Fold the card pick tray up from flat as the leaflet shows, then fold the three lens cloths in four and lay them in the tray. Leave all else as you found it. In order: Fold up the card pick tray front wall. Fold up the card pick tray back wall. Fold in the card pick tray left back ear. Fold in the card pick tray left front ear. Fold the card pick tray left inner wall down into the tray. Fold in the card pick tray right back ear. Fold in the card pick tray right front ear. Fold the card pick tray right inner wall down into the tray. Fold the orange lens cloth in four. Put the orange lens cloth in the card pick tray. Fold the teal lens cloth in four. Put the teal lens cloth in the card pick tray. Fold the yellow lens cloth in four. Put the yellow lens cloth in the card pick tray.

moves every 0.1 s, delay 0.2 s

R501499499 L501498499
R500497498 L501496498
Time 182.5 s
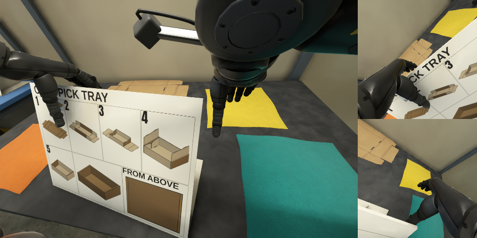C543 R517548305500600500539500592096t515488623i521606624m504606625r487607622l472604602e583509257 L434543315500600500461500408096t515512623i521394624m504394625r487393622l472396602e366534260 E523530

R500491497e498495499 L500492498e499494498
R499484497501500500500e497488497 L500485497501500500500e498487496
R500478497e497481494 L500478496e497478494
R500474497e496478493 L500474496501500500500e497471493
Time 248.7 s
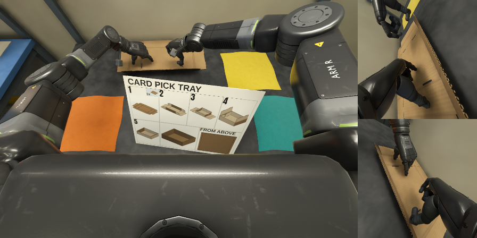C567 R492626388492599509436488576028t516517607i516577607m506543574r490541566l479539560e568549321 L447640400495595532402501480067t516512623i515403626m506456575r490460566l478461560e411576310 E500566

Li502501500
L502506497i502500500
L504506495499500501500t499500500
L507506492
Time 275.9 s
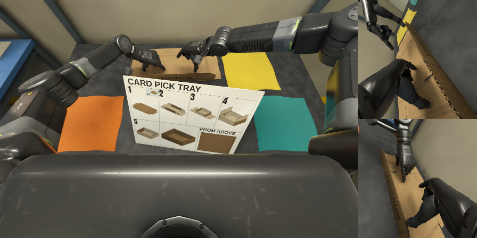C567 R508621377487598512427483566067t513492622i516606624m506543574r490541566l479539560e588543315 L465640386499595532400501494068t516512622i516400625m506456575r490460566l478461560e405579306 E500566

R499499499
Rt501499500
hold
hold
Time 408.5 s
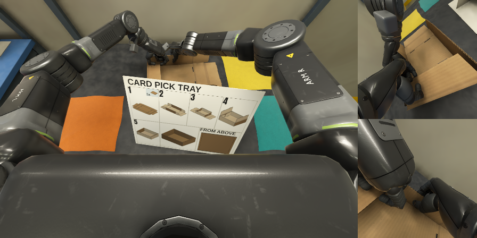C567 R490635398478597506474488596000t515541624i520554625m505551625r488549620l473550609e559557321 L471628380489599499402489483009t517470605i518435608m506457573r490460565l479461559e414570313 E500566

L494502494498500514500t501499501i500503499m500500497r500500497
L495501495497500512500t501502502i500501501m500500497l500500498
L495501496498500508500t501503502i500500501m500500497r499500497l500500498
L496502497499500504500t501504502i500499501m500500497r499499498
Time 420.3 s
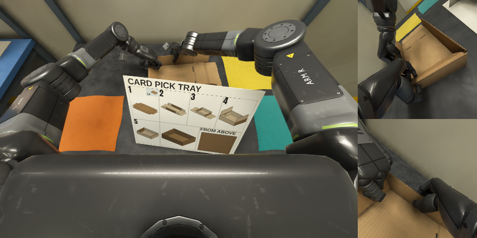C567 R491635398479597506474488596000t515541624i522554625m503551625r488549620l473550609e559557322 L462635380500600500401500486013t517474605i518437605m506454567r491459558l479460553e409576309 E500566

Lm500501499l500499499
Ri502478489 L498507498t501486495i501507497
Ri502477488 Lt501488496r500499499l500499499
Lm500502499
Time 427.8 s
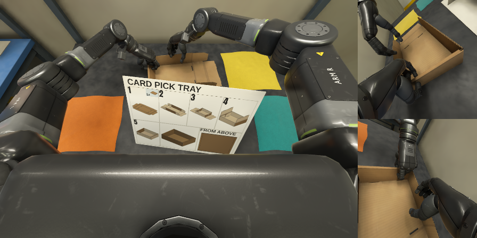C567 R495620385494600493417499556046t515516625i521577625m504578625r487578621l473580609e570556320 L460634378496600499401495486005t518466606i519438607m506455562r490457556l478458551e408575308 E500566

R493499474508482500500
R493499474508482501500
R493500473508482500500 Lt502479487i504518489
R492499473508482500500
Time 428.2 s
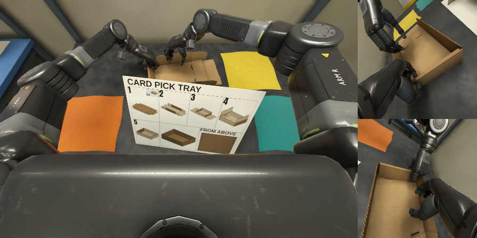C567 R494619377496600500406497533046t515516625i521577625m504578625r487578621l473580609e574556319 L460634379496600499401495486005t519467607i518440605m506455562r490457556l478458551e408575308 E500566

R492499474508482500500e508501497
R493499474507482501500e506502498
R493499474507482501500
R494499475507483501500
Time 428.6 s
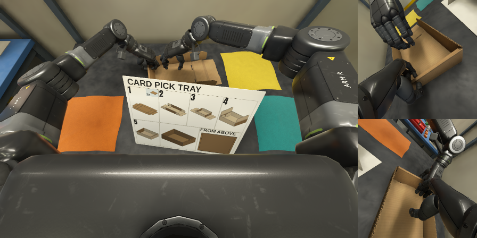C567 R491619368495599510401494509046t515516625i521577625m504578625r487578621l473580609e578558318 L460634379495600499401495486005t519467607i518440605m506455562r490457556l478458551e408575308 E500566

R496499483505489500500
hold
R500499498
hold
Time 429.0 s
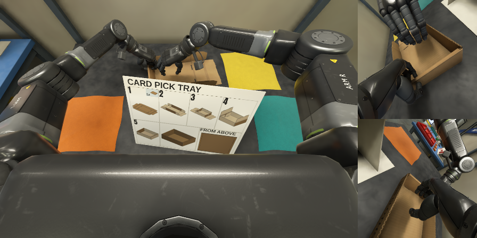C567 R488619360492598517401493490046t515516625i521577625m504578625r487578621l473580609e580559317 L460634379495600499401495486005t519467607i518440605m506455562r490457556l478458551e408575309 E500566

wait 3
Re498490502
Re496479504
Re495473504
Re493474504
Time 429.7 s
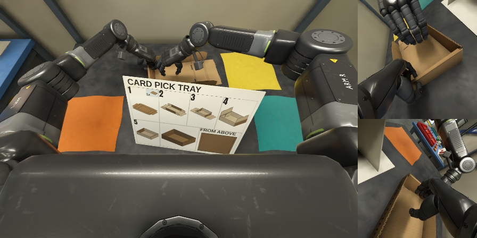C567 R488619360492598516401493490046t515516625i521577625m504578625r487578621l473580609e580558317 L460634379495600499401495486005t519467607i518440605m506455562r490457556l478458551e408575309 E500566

Re492475503
Re490476503
hold
hold
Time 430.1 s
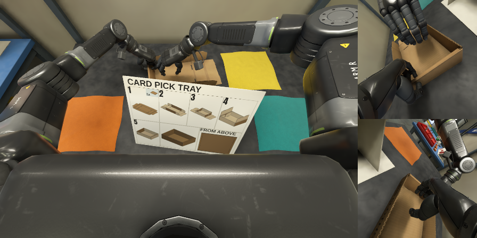C567 R488619360492598516401494490046t515516625i521577625m504578625r487578621l473580609e578547318 L460634379495600499401495486005t519467607i518440605m506455562r490457556l478458551e408575309 E500566

hold
hold
R488501498501497503500t500499500i500501500m500501500r500501500l500501500
R476503496502493505500 Lt501479487i504518490
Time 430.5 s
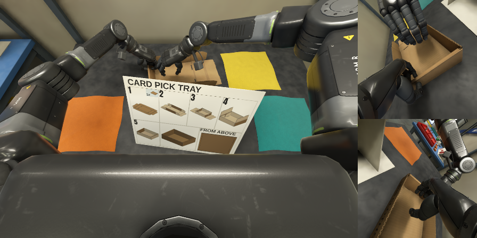C567 R488619360492598516401494490046t515516625i521577625m504578625r487578621l473580609e576544319 L460635379495600499401495486005t519467607i518440605m506455562r490457556l478458551e408575309 E500566

R467505495502491506500e480521505
R466505495502491506500
R460505494501494506500
R457507492500496504500
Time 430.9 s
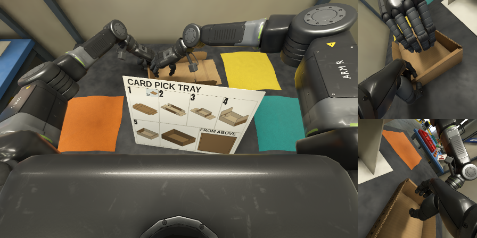C567 R479621359485597517402488482048t515515625i521578625m503579625r487579621l473581609e572549320 L460634379496600499401495486005t519467607i518440606m506455562r490457556l478458551e408575309 E500566

R468515493501498499500
R485521496502499493500e472501502
R498517499502500493500
hold
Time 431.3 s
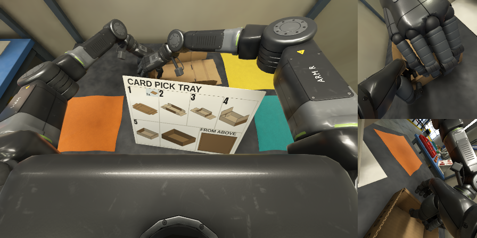C567 R465625357482597517404486476048t515515625i521578625m503579625r487579621l473581609e561555321 L460634379496600499401496486005t519467607i518440606m506455562r490457556l478458551e408575309 E500566

hold
hold
R501499499
R500504499501500498500t500502500i500499500r500497500l500497500
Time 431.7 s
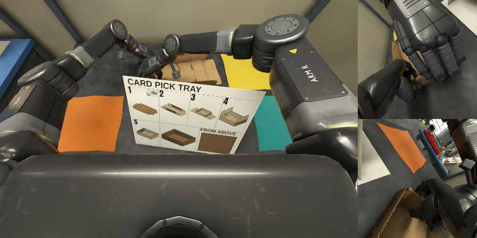C567 R465629357487597518403491476048t515515625i521578625m503579625r487579621l473581609e557555321 L460634379496600499401495486005t519467607i518440606m506455562r490457556l478458551e408575309 E500566

R500513499502500495500t501511499i500495500m501498500
R499517499502501493500t500503500i500498500r500498500l500498500 Lt500479486
R500515499501501494500t500503500i500496500m500495500r500496500l500496500
R500511498501500495500m500495500
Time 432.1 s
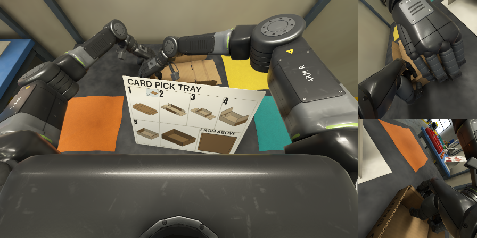C567 R465632357491598520403496476041t515521624i521575625m504578625r487576621l473578609e555555321 L460634379496600499401496486005t519467607i518440606m506455562r490457556l478458551e408575309 E500566

R501510499501500496500t500509499i500495500m500499500
R500508498501500497500t502522494i500489498m500496499
Rt500499500i500499500m500499500
Ri500503500
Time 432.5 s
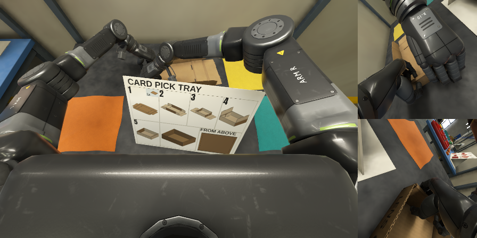C567 R465637357497598521403502477032t515525624i521571625m504574625r487573621l473575609e551555321 L460634379496600499401496486005t519467607i518440606m506455562r490457556l478458551e408575309 E500566

Rt499488502i500505501
Rt500498500i500501500r500497500l500497500
Rt501511498i500494499m500498500
Rt500503500i500497500r500499500l500498500
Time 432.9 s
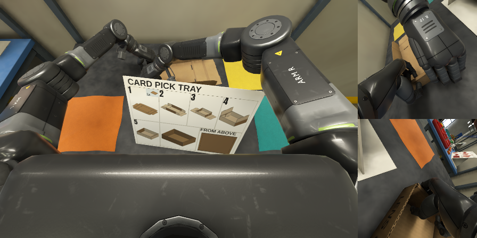C567 R465638357498598521403503477036t515521624i521572625m504572625r487573621l473575609e550555321 L460634379496600499401496486005t519467607i518440606m506455562r490457556l478458551e408575309 E500566

Rt500507499i500496500m500498500r500499500
Rt501516495i499491498m500495499r500495500l500495500
Rt500497501i500501500m500499500r500499500l500499500
R500499499t500495501i500501500r500498500l500498500
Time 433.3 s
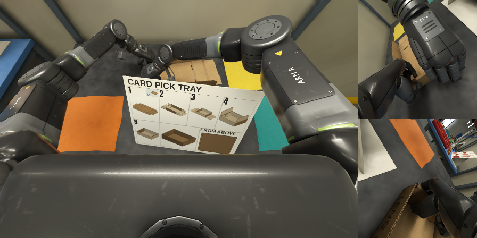C567 R465638357498598521403503477025t515529623i521568625m504570625r487570621l473572609e550555321 L460634379496600499401496486005t519467607i518440606m506455562r490457556l478458551e408575309 E500566

R499499499t500505499i500495499m500499500r500496500l500496500
R499499499t502522493i500487497m500495499r500497500l500497500
R499499499t504535485i499480494m500491497r500497500l500497500
R498499498t504537482i499479492m500491496
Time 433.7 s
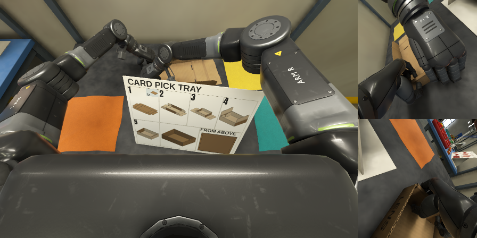C567 R465638357498598521403503477023t515529623i521566625m504568625r487566621l473568609e549555321 L460634379496600499401496486005t519467607i518440606m506455562r490457556l478458551e408575309 E500566

R497499498t504536482i499477491m500491496r501494498l500498500
Rt504532484i500476491m501490497l500497500 Lt500479485i503515491
R498498499t504523488i500478491l500496500 Lt501476484i503514493
R498498498t504524487i499477491m500492498r500498500
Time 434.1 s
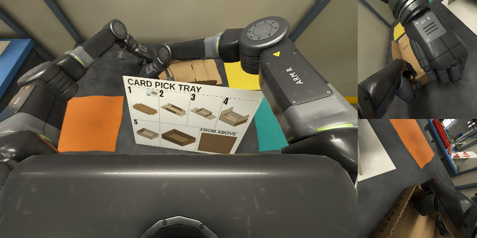C567 R464638357498598521403503477004t515543620i520562624m504562622r488562620l473565609e549556321 L460634379495600499401495486001t519466606i519445604m506454561r490457556l478458551e408575308 E500566

Rt503527486i497477491m500492498l500497500
Rt503529485r500499500l500497500 Lt501477483i503515491
hold
Ri498478490m500493497r500498500
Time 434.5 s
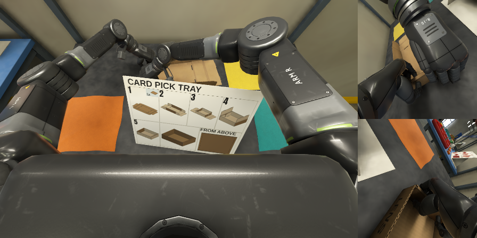C567 R463638357498598521403503477003t517541621i522559624m504559623r488559620l473561609e548556321 L460634379495600499401495486000t519465607i519445605m506454562r490457556l478458551e408575309 E500566

hold
hold
hold
Rt503529484r500497499
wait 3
L501502499t500481485i502512494
Rm501492496 L501505499t499483488i501510496
L501507499t499485489i501508497
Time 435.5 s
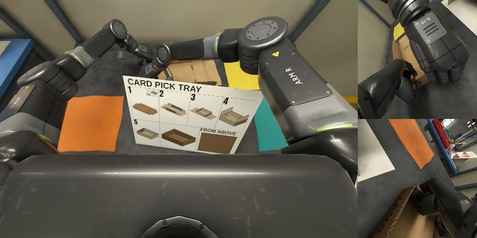C567 R463638357498598521403503477003t517541622i523559625m504559623r488558620l473559609e548556321 L460634379495600499401495486000t519465607i519445605m506454562r490457556l478458551e408575309 E500566

L501509499t499486490i501506498
L501510499t499487491i501505499
L501510499t501489494i501506498
R500499499 L501510499
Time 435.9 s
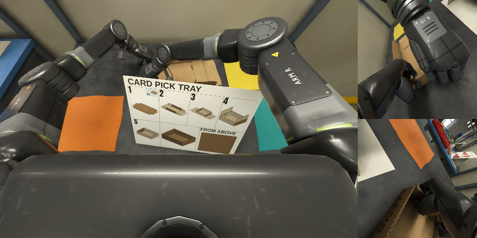C567 R463638357498598521403503477003t517541622i523559625m505559623r488558620l473559609e548556322 L460634379496600499401496486001t518465606i519445605m506454561r490457556l478458551e409575309 E500566

L501511499t500489495i501505498
Rt502529485 Lt500489495
hold
L500511499499500500500i500504498
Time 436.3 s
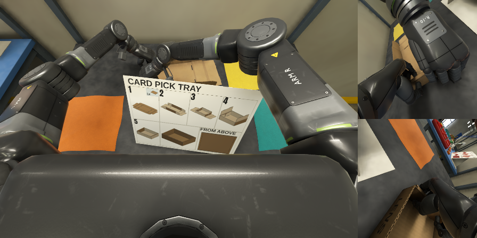C567 R463638358498598521403503477003t517541622i523559625m505559623r488558620l473559609e548556322 L460635380495600500401495486001t519466606i519445605m506454560r490457556l478458551e409575309 E500566

hold
Lt500490495
L500512499
hold
hold
R501500500500500500500
Rt502529485m500492496r501497499
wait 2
Rt501518492i498486494m500495497r500498499 L500511499t500487494i501506497m500501503
Rt500503499i499498499m500499500r499500500 L500510499t501480489i502512493r500500501l500500501
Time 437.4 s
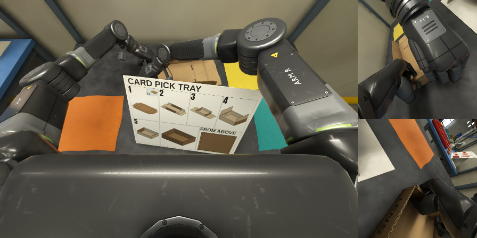C567 R463638358498598522403503477003t517540622i523559625m505559623r488558620l473559609e548556322 L460635380495600500401495486001t519466606i519445605m506454560r490457556l478458551e409576310 E500566

Rt500499500i500501500m500501500r500501500l500501500 L500509499t502477485i504515490
R501498500 L500508499t502476485i503515490
R501493500i501501500m500501500r500501500l500502500 L500507499r500499499l501500499
R501486500t500499500i500501500m500502500r500502500l500502500 L500506499
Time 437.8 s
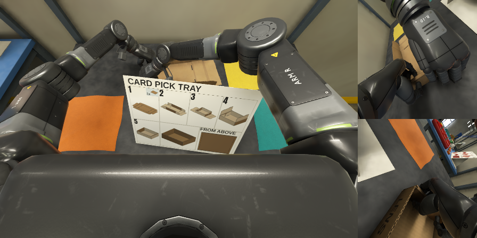C567 R463638358498598521403503477007t516538623i522561625m505560624r488558620l473560609e548556322 L460635380495600500401495486001t519466606i519445605m506454560r490457557l478458552e409575310 E500566

R501481500t500491500i500507500m500507500r500507500l500508500
R502480500499500501500t499492501i499504500m500505501r500505501l500506500 L501505499
R504480500498500505500t499488501i499508500m499509501r500509501l500509500 L501504499
R505480500497500511500t499486501i499511500m499513501r499513501l500512500 L501503499
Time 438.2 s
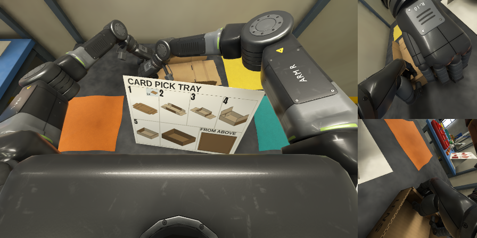C567 R463633357498598522403503477016t516534623i523565625m505564624r488563620l473565609e549553322 L460634379495600500401495486001t519466606i519445606m506454561r490457556l478458551e409575309 E500566

R506480501496501514500i499509501m499510501
R508481501496502514500t500497500i499501500m500501500r500502500l500502500e528511498
R519484504498503509500t500496500i500502500m500502500r500503500l499503500e529501498 L500503499499502500500
R531488507500504503500t500491500i500508499m500508500r500508500l499508500 L500503498499504500500
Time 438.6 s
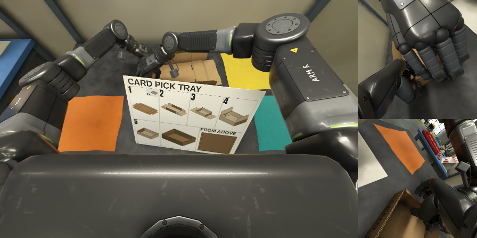C567 R464625357485597517403489478041t515519624i521575626m504576625r487576622l473578609e556554322 L460634379495600500401495486001t519465607i519445606m506454561r490457556l478458551e409575309 E500566

R539490510500505498500t500489500i500511500m500510500r500510500l500508500 L500503498500505500500
R540491510500505498500t500498500i500501500m500501500r500501500l500501500 L501504498500505500500i504516488
R535493509499506499500t500497500i500503500m500502500r500503500l500503500 L501504498499505500500
R530494509499508502500t500493500i500507500m500507500r500508500l501505500e523494495 L501504498499505501500
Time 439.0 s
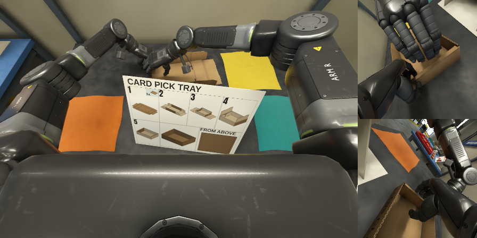C567 R475620360482597518403485483057t515511624i521583625m504583625r487583622l472584610e568552321 L459634379496600500401496491001t519465607i519445606m506454561r490457556l478458551e409575309 E500566

R526494510498508503500t500486500i500514500m500514500r500514500l501510498 L501503498499505501500
R525495510498508503500t500483500i500517500m500517500r500515500l500512496 L500503498500505500500
R525496510498508503500t500483499i500516499m500517500r500514500l500510496 L500503498500504500500
R524496509498508503500l500508496
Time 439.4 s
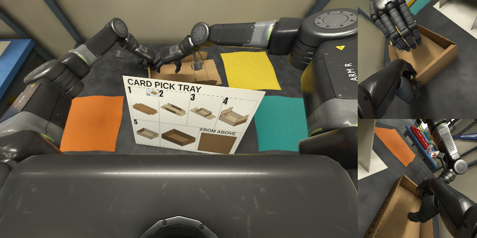C567 R486619364482597518402483493075t515502624i521592625m504592625r487592622l473591608e578550319 L460634379495600500400495497000t520465607i519445606m506455561r490457556l478458551e411575310 E500566

R516497505499505502500t500494499i500505499r500507500l499508496
hold
hold
hold
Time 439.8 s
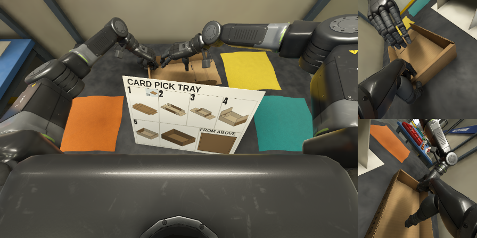C567 R494618367480596518402479502096t515488623i521606624m504606625r487605622l473601604e585551316 L459634379495600500400495499000t520465607i519444606m506455561r490457556l478458551e412575311 E500566

R500499500
L501504498
hold
L500505498
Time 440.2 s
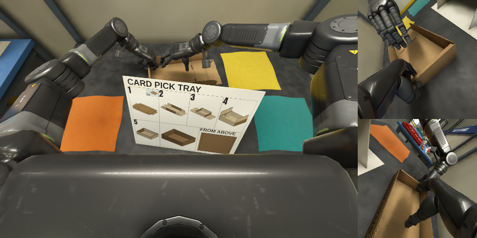C567 R494618367480596518402480502096t515488623i521606624m504606625r487606622l472605602e585551316 L459634379496600500400496499000t520465607i519444606m506455561r490457556l478458551e412575311 E500566

R500499499 L500506498
hold
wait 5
R508498512502508501500
R517497524504515502500
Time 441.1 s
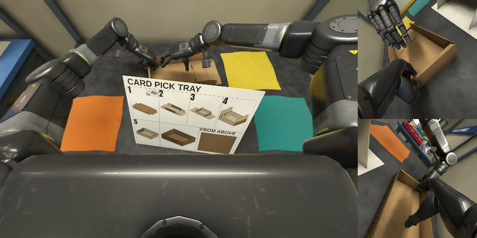C567 R494617367480596518402479502096t515488623i521606624m504606625r487606622l472605602e585551316 L459634379496600501400496499000t520465607i519444606m506455561r490457556l478458551e412575311 E500566

R523496533506519503500e508487497
R524497533507520503500
R523497533507520503500
R522497533506519503500
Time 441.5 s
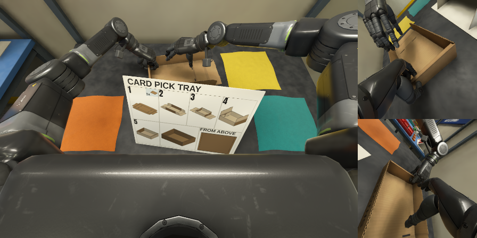C567 R500616377482595526405476519096t515488623i521606624m504606625r487606622l472605602e587548315 L459634379496600501400496499000t520465607i519444606m506455561r490457556l478458551e412575311 E500566

R521497533506519502500 Lt500478484i504517487m500500501
R521497533507520502500
R521497533507520502500
R522497533507520503500e471477506
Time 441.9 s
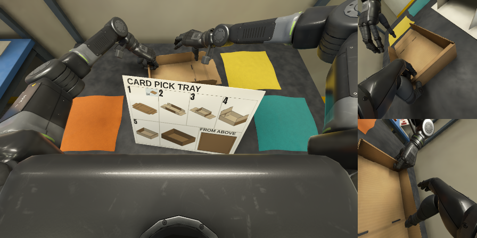C567 R508616390487592538413471541096t515488623i521606624m504606625r487606622l472605602e585542316 L459634379495600501400495499001t520465607i519445606m506454561r490457556l478458551e412575311 E500566

R522497533506519502500e472486506
R522497534506519502500e477497506
R514499535505512501500
R506505534
